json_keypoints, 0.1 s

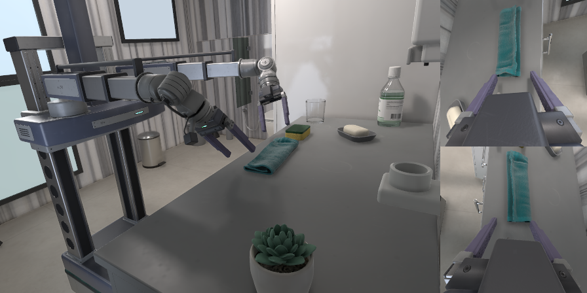R 761 -119 927, 32 56 -77, 94 -8 33, 75. L 754 146 927, 35 -54 -77, -94 -13 -33, 74. Camera 1125 -721 1183, -54 77 -32, 83 55 -8
{"right": {"points": [722.9, -186.0, 1019.3, 716.2, -115.7, 911.4, 805.2, -122.8, 942.8]}, "left": {"points": [712.2, 210.9, 1019.4, 709.7, 140.1, 911.7, 797.7, 152.4, 942.6]}}

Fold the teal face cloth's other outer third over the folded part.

{"right": {"points": [730.0, -210.9, 1026.2, 713.1, -127.7, 927.8, 808.8, -135.4, 955.5]}, "left": {"points": [717.6, 236.3, 1026.1, 705.5, 151.8, 928.0, 800.7, 165.2, 955.7]}}
